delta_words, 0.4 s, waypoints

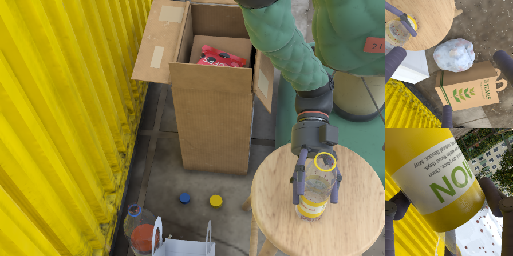R 177 891 411, -13 21 -97, 99 0 -14, 77. L 298 714 357, 0 100 0, 99 0 -13, 102. Camera 1443, -5 84 55, 100 6 0

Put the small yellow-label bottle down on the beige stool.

R down 3 tipaway 0 open 25 L right 0
